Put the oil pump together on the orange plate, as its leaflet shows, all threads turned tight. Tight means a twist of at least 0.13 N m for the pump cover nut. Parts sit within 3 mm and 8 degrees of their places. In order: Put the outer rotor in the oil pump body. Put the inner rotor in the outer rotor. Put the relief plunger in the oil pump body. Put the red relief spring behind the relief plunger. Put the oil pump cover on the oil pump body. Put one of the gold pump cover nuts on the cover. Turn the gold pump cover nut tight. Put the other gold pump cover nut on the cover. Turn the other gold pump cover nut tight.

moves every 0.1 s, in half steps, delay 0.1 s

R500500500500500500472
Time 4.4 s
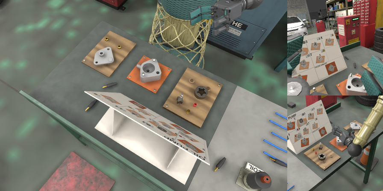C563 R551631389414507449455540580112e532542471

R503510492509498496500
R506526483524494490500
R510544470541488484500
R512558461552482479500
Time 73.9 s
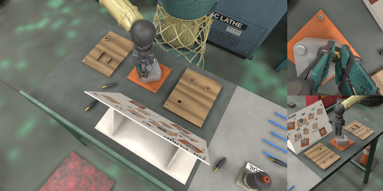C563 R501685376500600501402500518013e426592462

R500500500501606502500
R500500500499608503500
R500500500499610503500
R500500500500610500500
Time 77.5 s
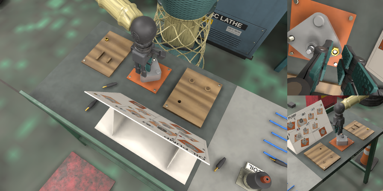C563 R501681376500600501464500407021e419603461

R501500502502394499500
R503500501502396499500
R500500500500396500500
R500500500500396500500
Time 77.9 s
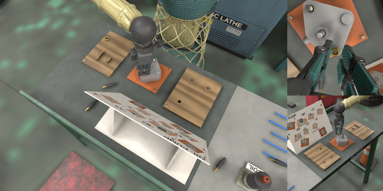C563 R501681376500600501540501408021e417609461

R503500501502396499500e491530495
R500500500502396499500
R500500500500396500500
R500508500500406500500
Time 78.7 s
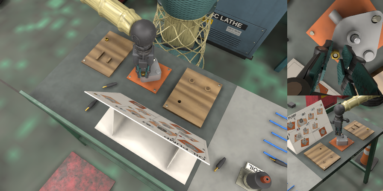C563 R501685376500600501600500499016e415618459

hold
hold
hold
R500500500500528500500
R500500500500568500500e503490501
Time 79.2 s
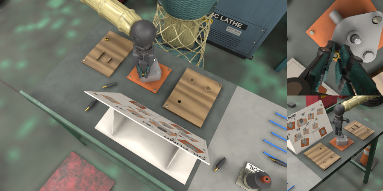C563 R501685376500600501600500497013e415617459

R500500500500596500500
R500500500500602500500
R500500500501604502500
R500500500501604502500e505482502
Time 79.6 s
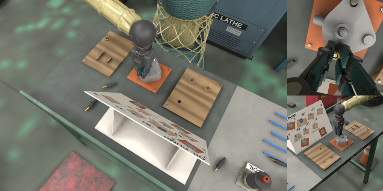C563 R501685376500600501575500434013e416613460

R500500500498604501500
R498500501498602501500
R498500501500604500500
R500500500501606502500
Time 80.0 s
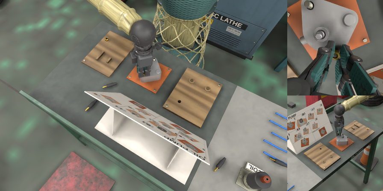C563 R501685376500600500509500400013e418609460

R500500500501608502500
R500500500501608502500
R500500500498608501500e510476503
R500500500499608503500
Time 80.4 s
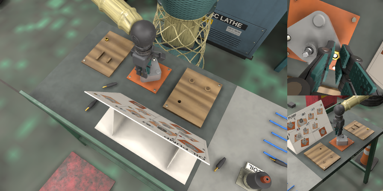C563 R501685376500600501435501424013e420602461

R500500500501608502500
R500500500500608500500
R500500500498610501500
R500500500499608503500
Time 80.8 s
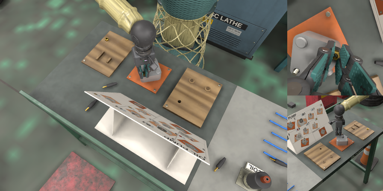C563 R501685376500600501400500494013e423596462

R500502500501608502500
R500502500501608502500
R500502500500610500500
R500502500500608500500e526464505
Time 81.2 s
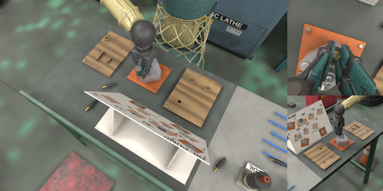C563 R501686376500600501426500567013e429587463

R500502500501608502500
R500502500501610502500
R500502500501612502500
R500502500499602503500
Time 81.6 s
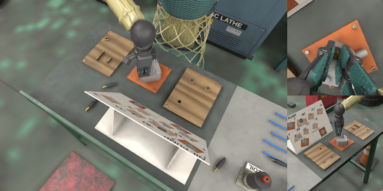C563 R501686376501600501498499600013e436578463

R500500500499562503500
R500500500500522500500
hold
R500500500500502500500
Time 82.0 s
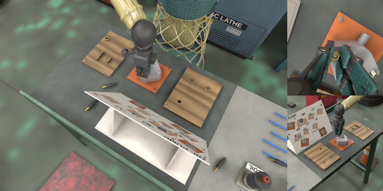C563 R501686376500600501534499594015e439575464

hold
R500500500500502500510
R500500500500502500506
hold
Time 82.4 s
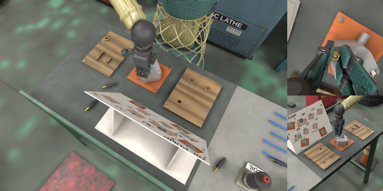C563 R501686376500600501535499594024e439575464

hold
R502494499
R500472500e495496509
R496452506498492501525
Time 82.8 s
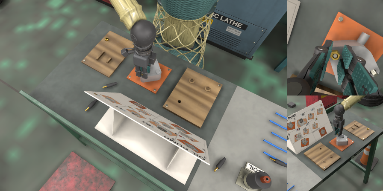C563 R501684376500600501535499594021e439574464

R481450527490466506500
R464460549483438511500
R450484565480422514500
R443506572481416518500
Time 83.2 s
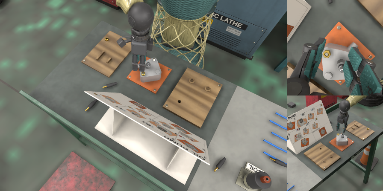C563 R494676385495599489497511599046e429572479

R440516576485414521500
R442514575488414524500
R442516577493414526500e427540592
R441518579500414528500e431546592
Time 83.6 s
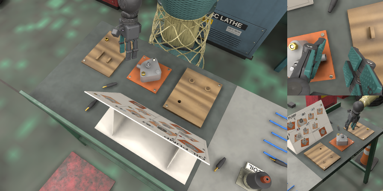C563 R481679401491596474436514575046e413578499

R439518580505414528500e436550594
R441516579509414529500e443552594
R441516579515416526500
R440518577519416525500
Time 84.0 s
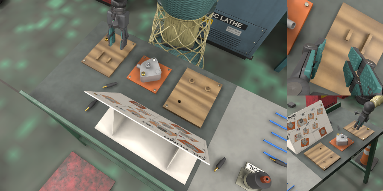C563 R468683418489596472402495521046e400590520

R442518575521418522500
R448516570523426519500
R459514555519442514500
R474512536514458509500
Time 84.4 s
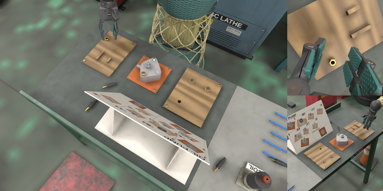C563 R457687432490597479407483466046e392603537

R488506518509478505500
hold
hold
hold
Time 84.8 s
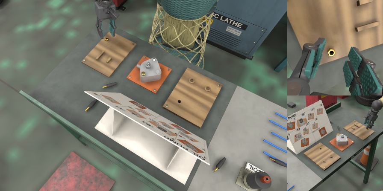C563 R456687435490598482412482457046e391605539

hold
R498502501502500499486
R496512501510498494500
R495522504520498490500
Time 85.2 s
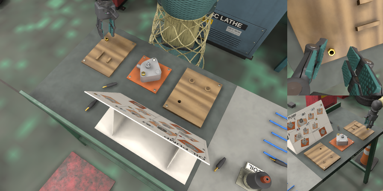C563 R455688435491598485412485456032e391605539

R493530503525498488500
R495532504523498489500
R497532503516498491500
R499528503
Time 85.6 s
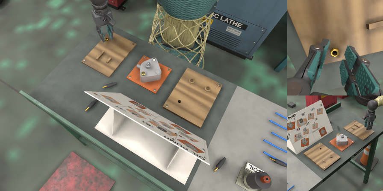C563 R454695436499600500412500453032e391605533

R501516502
hold
R502500499
hold
hold
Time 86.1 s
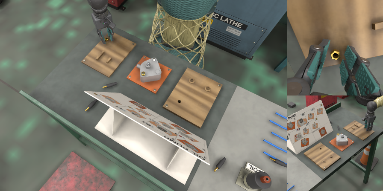C563 R454697436500600501412500453032e391605532

hold
R500498500500500500468
hold
hold
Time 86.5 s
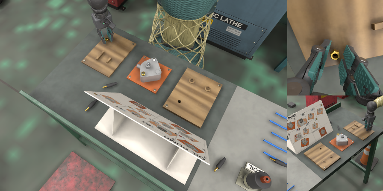C563 R454697436500600501412500453013e391605532

hold
R509492494500490500500
R522478485500472500500
R541468473500448500500e513474458
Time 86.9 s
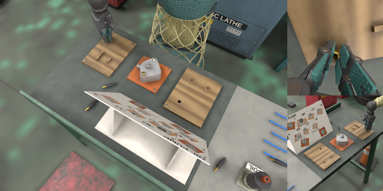C563 R455695434500600501416500445013e392603530

R559468459500420500500e521466434
R571472450500400500500e528464418
R574476447501394497500
R574476447501394497500
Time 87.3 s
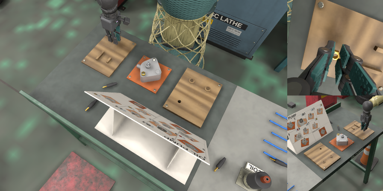C563 R469689425499600501469501405013e398596514

R574474447499394498500
R574476449499394498500
R574476449499394498500
R574476447499394498500
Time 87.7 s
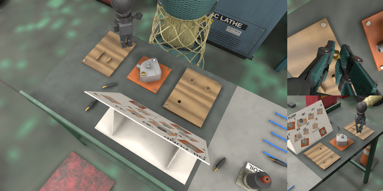C563 R485684414499600501546501411013e405592496

R574476447499394498500
R574476449500394500500
R574476449500394500500
R571478450499398498500
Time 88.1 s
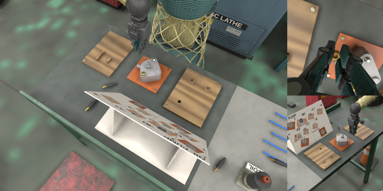C563 R501679403499600501595501470013e414591479

R565484453501406497500
R550496463499422498500
R532512477500440500500
R515518490500462500500
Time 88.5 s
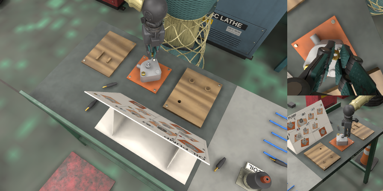C563 R511678395499600501596500528013e420595467

R506510498499482498500
hold
hold
hold
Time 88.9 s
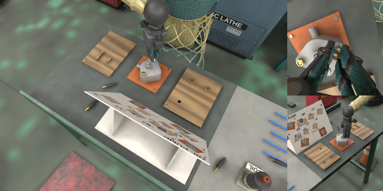C563 R512679394500600501593499536013e419596466

R506508504
R508514510499502503500
R508516510
R504512505500504500500
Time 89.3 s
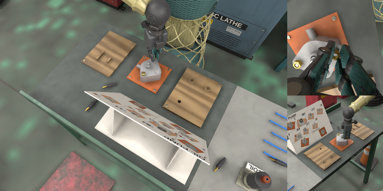C563 R513682396499600500594501535013e420596466

R501508502500524500500
R500506500500548500500
R503502501500562500500
R503502501500568500500
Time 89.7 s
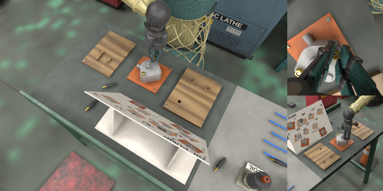C563 R513683396499600501600501505013e421594466

R500502500500566500500
R498504501500560500500
R500504500500542500500
R500506500498530501500
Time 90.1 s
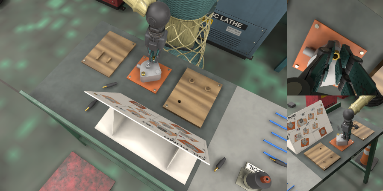C563 R513684396500600501593501464013e423590466

R502504499498548501500
R502502499500570500500
R502498499500558500500
R502494499500532500500
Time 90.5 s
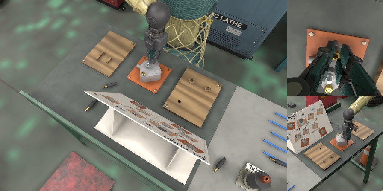C563 R513684396499600501572501431013e426586467

R500492500500514500500
hold
hold
R502496499500544500500
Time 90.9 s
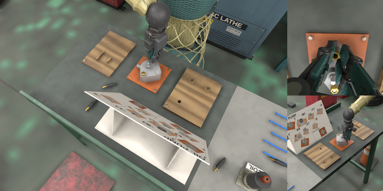C563 R513684396500600501568501426013e426586467

R502500499498588501500
R502500499499606503500
R502500499498610501500
R502500499498612501500
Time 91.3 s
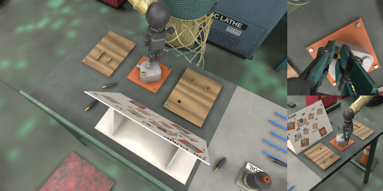C563 R513684396500600501502501400013e432577469

R500502500498612501500e547446509
R502502499500614500500
R502502499500616500500
R502502499498618501500e569438511
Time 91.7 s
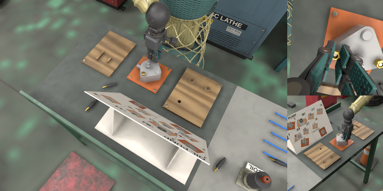C563 R513684396500600501426501432013e442566470

R502502499499616503500
R502502499499616503500
R502502499499618503500e588440510
R502502499498618501500e596440509
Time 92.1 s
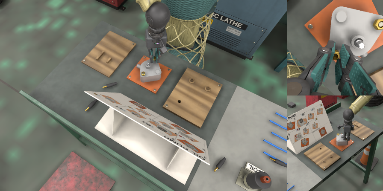C563 R513685396500600501401500512013e458554473

R502502499498618501500
R502502499501618502500e606452507
R503502501501618502500
R503502501499616503500
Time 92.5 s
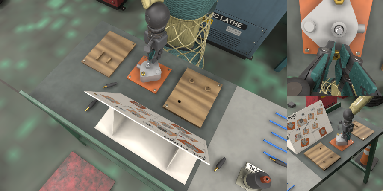C563 R513685396500600501446499584013e478544475

R504502500499616503500e615468504
R502502499501614502500e589480501
R502502499501608502500e545492499
R502502499498588501500e513498499
